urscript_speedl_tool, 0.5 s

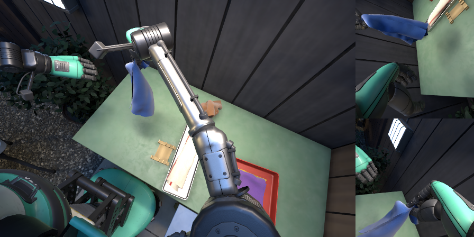R -107 385 388, -12 98 17, -31 -19 93, 0, tips 14 40 125, 26 47 125, 5 51 127, -13 47 122, -28 49 109. L -345 531 429, -1 87 49, -100 -1 -2, 51, tips 15 -14 124, 21 -80 125, 4 -80 125, -13 -80 121, -27 -83 109. Base. Camera 1560, 5 90 43, 100 -5 0

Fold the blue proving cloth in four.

speedl(in_tool([0.037, -0.026, -0.025, -0.02, 0.04, 0.00]), a=5) # right
rq_move(255) # right
set_thumb([0.000, 0.000, 0.000]) # right
set_index([0.000, 0.000, 0.000]) # right
set_middle([0.000, 0.000, 0.000]) # right
set_ring([0.000, 0.000, 0.000]) # right
set_little([0.000, 0.000, 0.000]) # right
speedl(in_tool([0.000, 0.000, 0.000, 0.00, 0.00, 0.00]), a=5) # left
rq_move(119) # left
set_thumb([0.000, 0.000, 0.000]) # left
set_index([0.000, 0.000, 0.000]) # left
set_middle([0.000, 0.000, 0.000]) # left
set_ring([0.000, 0.000, 0.000]) # left
set_little([0.000, 0.000, 0.000]) # left
set_base([0.000, 0.000, 0.000])
